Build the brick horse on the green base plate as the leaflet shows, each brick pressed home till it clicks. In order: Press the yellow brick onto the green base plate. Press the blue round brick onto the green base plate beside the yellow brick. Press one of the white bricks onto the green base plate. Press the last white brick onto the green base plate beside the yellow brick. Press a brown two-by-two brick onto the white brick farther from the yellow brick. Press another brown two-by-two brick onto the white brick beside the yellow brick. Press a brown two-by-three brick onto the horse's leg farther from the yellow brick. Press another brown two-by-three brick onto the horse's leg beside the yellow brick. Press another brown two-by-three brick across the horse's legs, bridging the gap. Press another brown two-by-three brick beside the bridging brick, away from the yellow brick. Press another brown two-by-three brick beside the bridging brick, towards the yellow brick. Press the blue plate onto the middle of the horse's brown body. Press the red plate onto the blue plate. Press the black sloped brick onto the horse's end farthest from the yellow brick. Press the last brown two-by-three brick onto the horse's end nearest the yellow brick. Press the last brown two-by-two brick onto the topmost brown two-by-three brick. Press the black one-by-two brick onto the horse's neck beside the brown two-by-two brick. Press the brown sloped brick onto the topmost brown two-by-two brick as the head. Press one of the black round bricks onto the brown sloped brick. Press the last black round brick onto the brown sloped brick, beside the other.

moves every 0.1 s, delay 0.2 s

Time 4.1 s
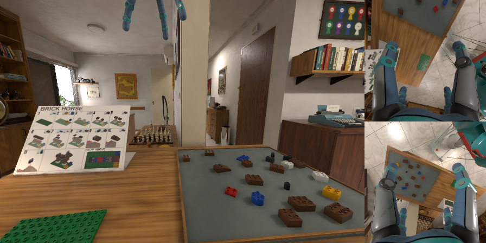C517 R554432297500600499404501526126t500427623i572500623m500572623r428500623e588411242 L479453334500600499597500475126t500573623i573500623m500427623r427500623e423432302 E515517

hold
hold
hold
hold
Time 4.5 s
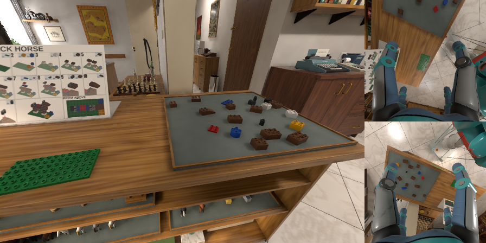C531 R549426301501600499402501520126t500427623i572500623m500572623r428500623e587405248 L472447333500600499598500481126t500573623i573500623m500427623r427500623e419426297 E512531

hold
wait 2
B496500504
B485500515
B471499532
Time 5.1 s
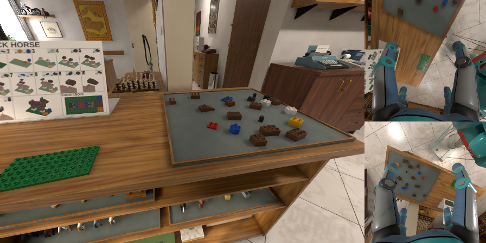C531 R549426301500600499402501520126t500427623i572500623m500572623r428500623e587405248 L472447333500600499598500481126t500573623i573500623m500427623r427500623e418426297 E512532

L497496493 B458499547
R497496493 B448500556
R499498498 L499498497 B444501564
B445501570
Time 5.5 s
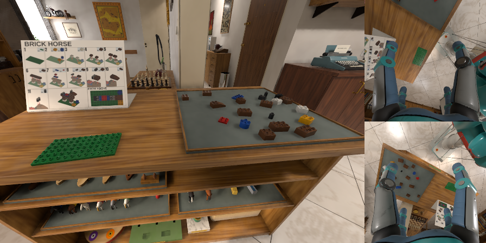C531 R549426301501600499402501520126t500427623i572500623m500572623r428500623e587405249 L472447333500600500598500481126t500573623i573500623m500427623r427500623e419426297 E512532

B452502570
B462503562
B476504550
B491505538
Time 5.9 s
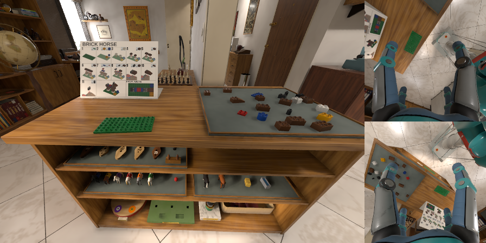C531 R549426301501600500402501520126t500427623i572500623m500572623r428500623e587405249 L471447333500600500598500481126t500573623i573500623m500427623r427500623e419426298 E512532

B502505529
L501501504 B509504527
R502499499 B515505532
B521507535
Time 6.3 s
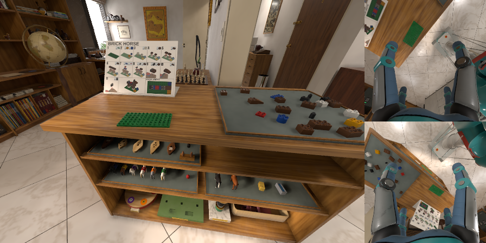C531 R549426301501600499402501520126t500427623i572500623m500572623r428500623e587405249 L472447333500600499598500481126t500573623i573500623m500427623r427500623e418426297 E512532

B526508540
L499500503 B530509546
B533511551
B535513553
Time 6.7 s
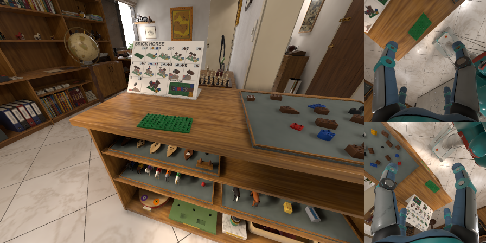C531 R549426301501600499402501520126t500427623i572500623m500572623r428500623e587405249 L472447333500600499598500481126t500573623i573500623m500427623r427500623e418426297 E512532

L499499500 B535515554
B536517554
L499499499 B535518550
B533520544
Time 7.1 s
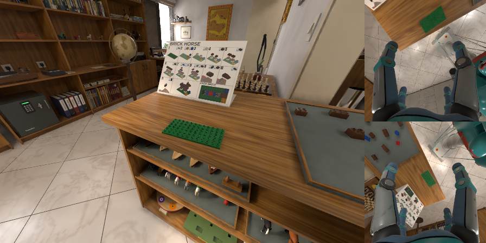C531 R549426301501600499402501520126t500427623i572500623m500572623r428500623e587405249 L471447333500600499598500481126t500573623i573500623m500427623r427500623e418426297 E512532

B531522537
B527524527
B523525516
B517526504
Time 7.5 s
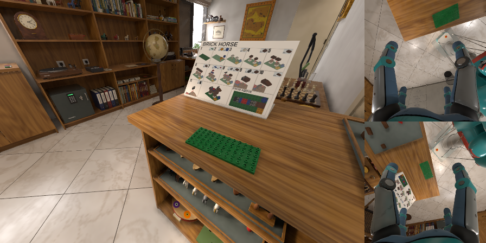C531 R549426301501600499402501520126t500427623i572500623m500572623r428500623e587405249 L471447333500600499598500481126t500573623i573500623m500427623r427500623e418426297 E512532

L501498498 B511528492
hold
hold
R501499498
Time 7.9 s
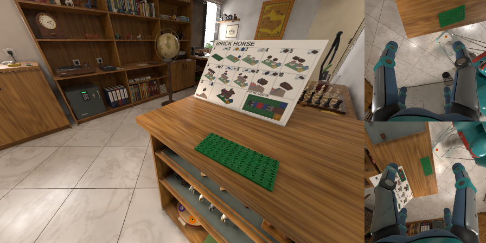C531 R549426301501600499402501520126t500427623i572500623m500572623r428500623e587405248 L472447333500600499598500481126t500573623i573500623m500427623r427500623e419426297 E512532

hold
hold
hold
hold
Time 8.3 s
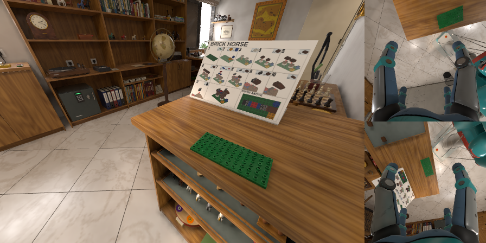C531 R549426301501600499402501520126t500427623i572500623m500572623r428500623e587405248 L472447333500600499598500481126t500573623i573500623m500427623r427500623e419426297 E512532

hold
hold
B500500500
E490499
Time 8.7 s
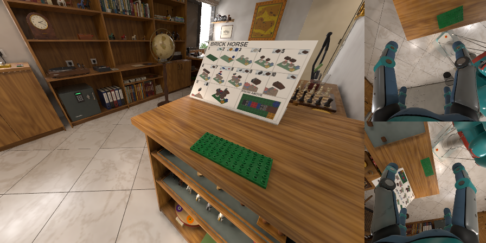C531 R549426301501600499402501520126t500427623i572500623m500572623r428500623e587405249 L472447333500600499598500481126t500573623i573500623m500427623r427500623e419426297 E512532

E466497
E432494
E399491
E378490
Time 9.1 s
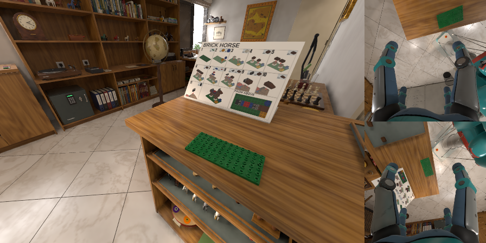C531 R540426306501600499400501508126t500427623i572500623m500572623r428500623e584405259 L459447329500600500600500493126t500573623i573500623m500427623r427500623e411426287 E505531

E373489
E385490
E413493
E449496
